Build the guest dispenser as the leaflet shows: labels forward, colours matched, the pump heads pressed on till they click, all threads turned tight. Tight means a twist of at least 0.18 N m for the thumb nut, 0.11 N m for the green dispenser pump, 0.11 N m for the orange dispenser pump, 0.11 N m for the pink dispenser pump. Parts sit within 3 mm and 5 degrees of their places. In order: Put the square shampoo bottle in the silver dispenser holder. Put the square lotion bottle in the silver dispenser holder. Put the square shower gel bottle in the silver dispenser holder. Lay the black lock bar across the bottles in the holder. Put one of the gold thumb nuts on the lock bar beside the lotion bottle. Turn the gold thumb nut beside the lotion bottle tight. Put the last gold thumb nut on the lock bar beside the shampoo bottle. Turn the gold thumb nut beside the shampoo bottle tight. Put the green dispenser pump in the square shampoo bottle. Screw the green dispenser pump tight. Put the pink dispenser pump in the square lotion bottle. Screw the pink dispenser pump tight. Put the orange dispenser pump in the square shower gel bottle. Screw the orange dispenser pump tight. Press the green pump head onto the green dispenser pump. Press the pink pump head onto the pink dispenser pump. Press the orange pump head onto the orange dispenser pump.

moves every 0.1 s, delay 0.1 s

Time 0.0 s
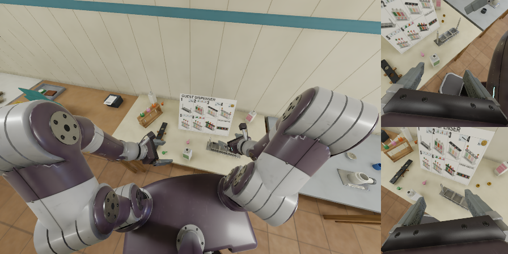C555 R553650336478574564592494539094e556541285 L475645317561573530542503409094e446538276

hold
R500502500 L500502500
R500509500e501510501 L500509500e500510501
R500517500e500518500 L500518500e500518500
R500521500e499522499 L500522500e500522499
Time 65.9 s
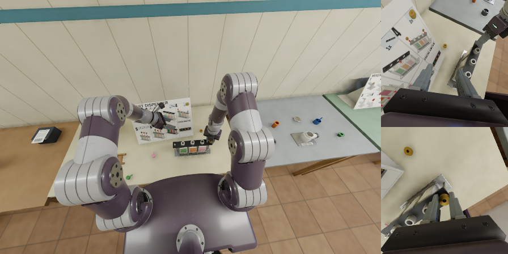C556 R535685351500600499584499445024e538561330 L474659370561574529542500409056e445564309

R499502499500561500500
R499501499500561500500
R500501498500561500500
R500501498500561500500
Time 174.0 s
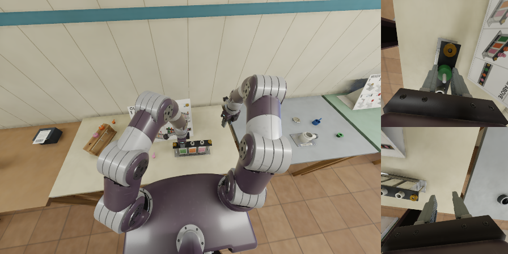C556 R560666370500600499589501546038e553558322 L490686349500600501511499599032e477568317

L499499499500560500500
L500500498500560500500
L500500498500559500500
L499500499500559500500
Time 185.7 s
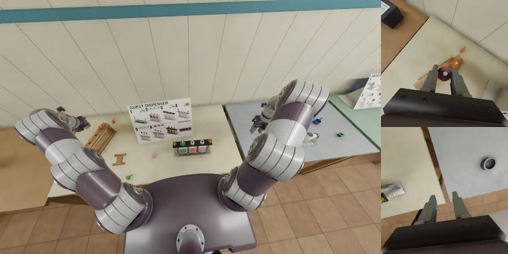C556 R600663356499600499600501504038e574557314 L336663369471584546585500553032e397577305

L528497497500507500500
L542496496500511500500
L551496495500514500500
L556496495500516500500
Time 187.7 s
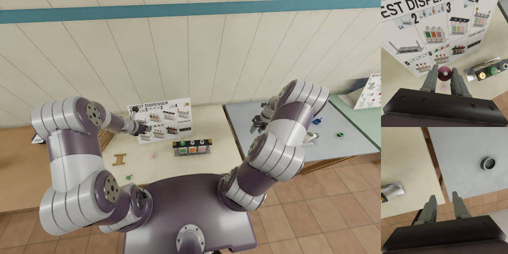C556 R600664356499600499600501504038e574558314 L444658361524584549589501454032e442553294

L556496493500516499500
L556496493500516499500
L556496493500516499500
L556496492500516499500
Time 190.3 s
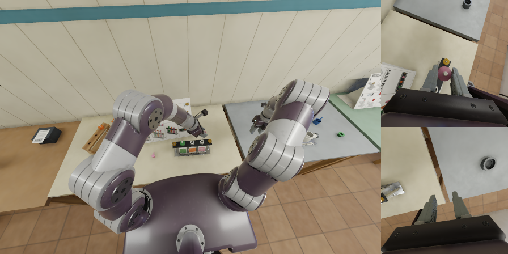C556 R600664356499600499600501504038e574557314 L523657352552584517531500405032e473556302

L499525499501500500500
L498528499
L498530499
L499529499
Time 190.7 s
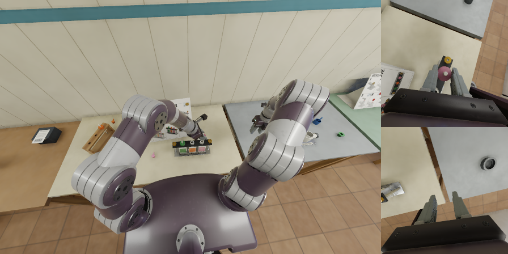C556 R600664356499600499600501504038e573557314 L523668353552584518531501405032e475565306

L499524498
L499518498
L499509499
hold
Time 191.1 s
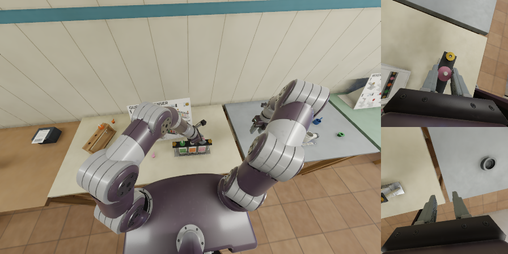C556 R600664356499600499600501504038e573557314 L523677352552583518531501405032e476571308

hold
L499499498
hold
hold
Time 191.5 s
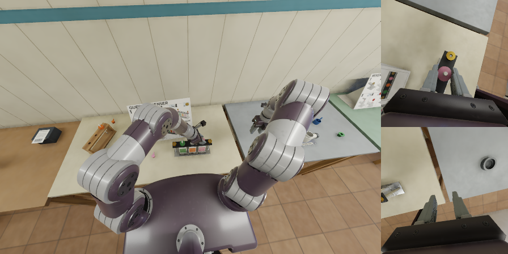C556 R600664356499600499600501504038e573557314 L523678352552583518531501405032e476572308

L499500498
L499501498
L499503498
L499503499
L499502499
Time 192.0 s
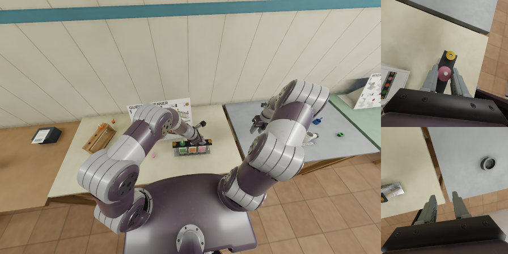C556 R600664356499600499600501504038e574557314 L523679352552583518531501405032e477573308

L499501499
hold
hold
L498499499
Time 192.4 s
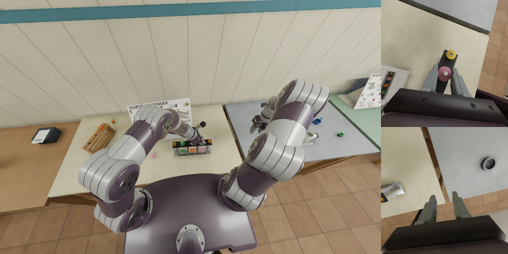C556 R600664356499600499600501504038e574557314 L523680352552583518531501405032e477573308

hold
L499499498
L500500498
L500500499
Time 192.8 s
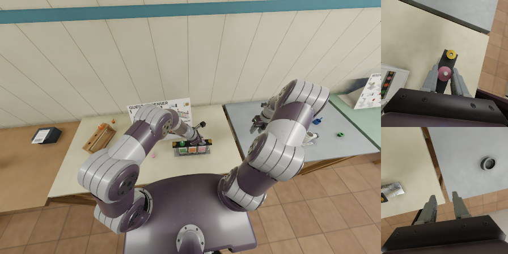C556 R600664356499600499600501504038e574557314 L523680352552583518531501405032e477574308

L499501499
L499502499
hold
hold
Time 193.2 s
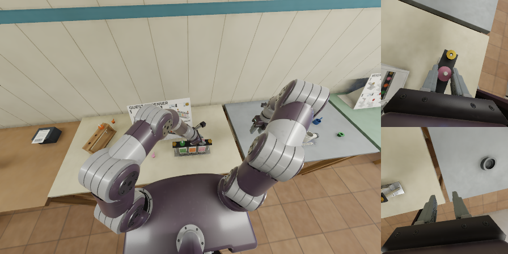C556 R600664356499600499600501504038e574557314 L523680353552583518531501405032e477574309

L499502499500500500510
hold
hold
hold
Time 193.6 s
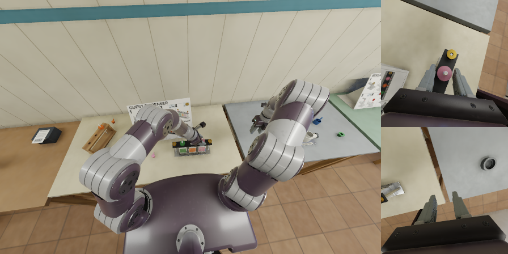C556 R600664356499600499600501504038e573557314 L523681352552583518531501405042e477574309

L499499498500501501500
L499499498498504508500
L499500498495507515500
L498501499494505519500
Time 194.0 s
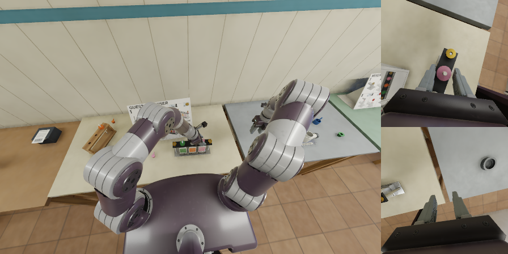C556 R600663356499600499600501504038e574557314 L523681352544589512526500403042e481571312

L498502499494500520500
L498501498495496520500
L497501498494488521500
L496502499493477522500
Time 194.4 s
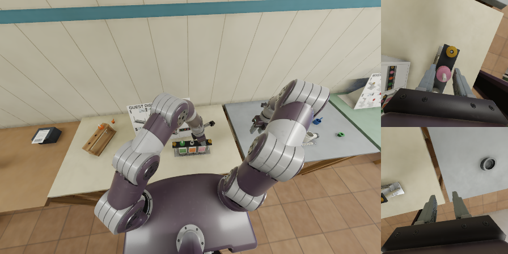C556 R600664355499600499600501504038e573557313 L522682351516599504532499405042e490569314

L496502500494473516500
L497501500497475508500
L498499499499484503500
hold
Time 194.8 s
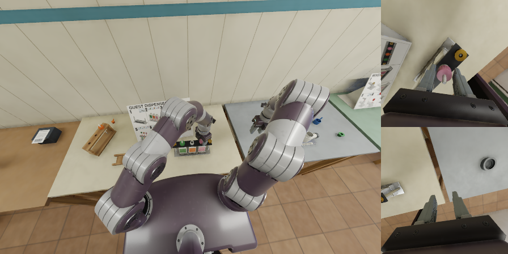C556 R600664355499600499600501504038e573557314 L521683352500600500562500421042e494573314

hold
hold
L499500499501498500500
L499500499500496500460
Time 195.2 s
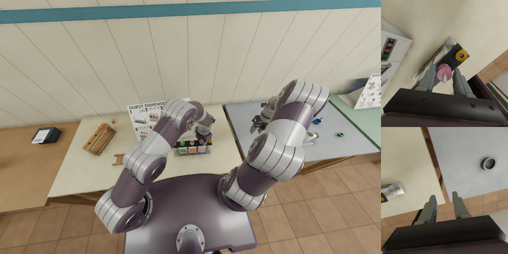C556 R600664356499600499600501504038e573557314 L521683352500600501563501422042e494573315

L499499499500498500460
L499499499500499500460
hold
L499499499500504500500
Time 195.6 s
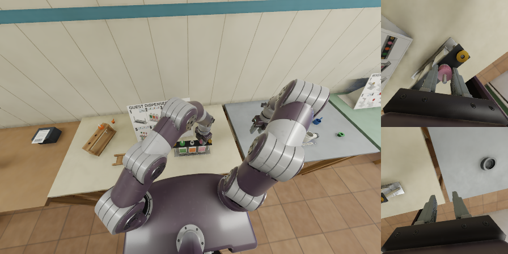C556 R600664355499600499600501504038e573557314 L521683352500600501565501424032e494573314

L499499499500525500500
L499499499500548500500
L499499499500558500500
L499499499500560500500
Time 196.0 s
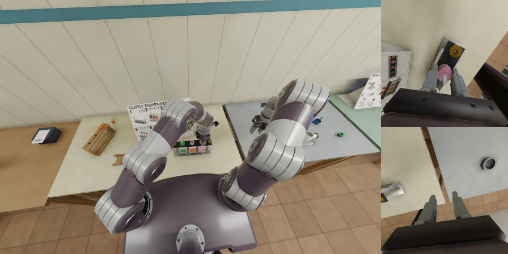C556 R600664356499600499600501504038e573557314 L521683352500600501513501401032e494573314

L499499499500561500500
L499498499500561500500
L499498499500560500500
L499499499500560500500
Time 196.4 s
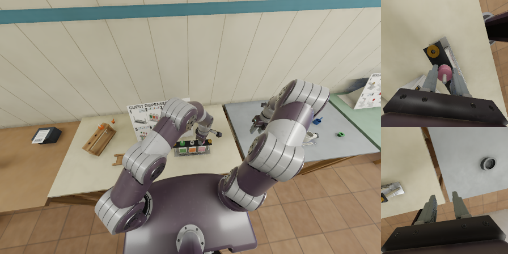C556 R600664355499600499600501504038e573557314 L521683352500600501431501428032e494573314

L499499499500561500500
L499499498500561500500
L499498498500561500500
L499498498500561500500
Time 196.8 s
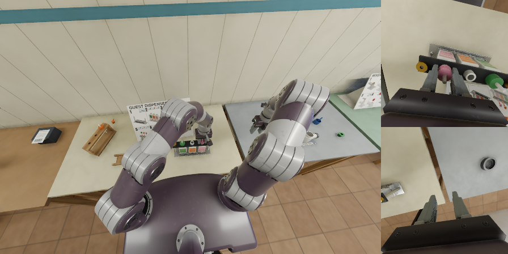C556 R600664355499600499600501504038e573557313 L522683352501600502400501509032e494573314

L499498499500561501500
L499498498500560501500
L499498498500560500500
L499498499500561500500
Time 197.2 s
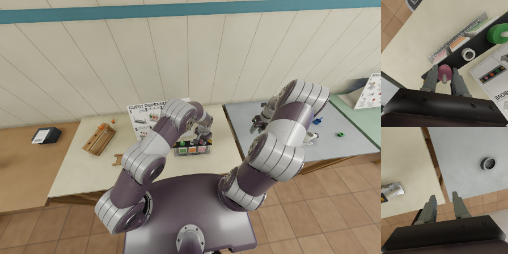C556 R600664355499600499600501504038e573557313 L522683352501600501445499584032e494573314

L499498499500561500500
L499498499500561500500
L499498499500561501500
L499497499501560500500
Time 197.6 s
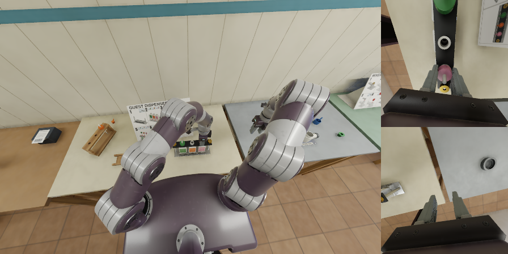C556 R600664355499600499600501504038e573557314 L522683352501600501521499598032e494573314

L498497499501560500500
L498497499500561500500
L499497499500561500500
L499497499501561500500
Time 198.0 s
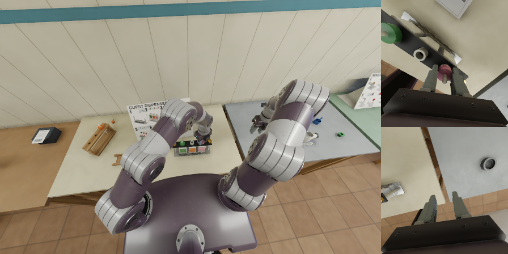C556 R600664355499600499600501504038e573557313 L521683352501600500594499535032e494574314

L499497499501561500500
L499497499500557500500
L499497499500536500500
hold
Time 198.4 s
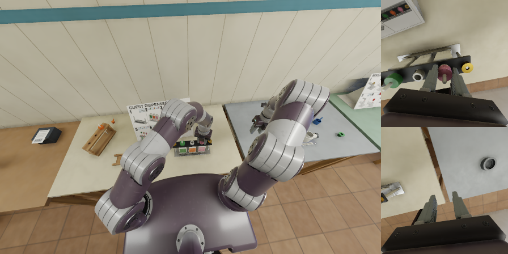C556 R600664355499600499600501504038e573557313 L522683352500600500593500464032e494574314

L499497499501502500500
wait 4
L499496499
L498495499
hold
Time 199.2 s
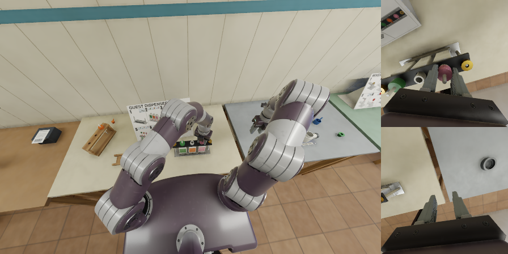C556 R600664355499600499600501504038e573557313 L521683352500600501592500460032e494574314

hold
hold
L499495498500500500510
hold
hold
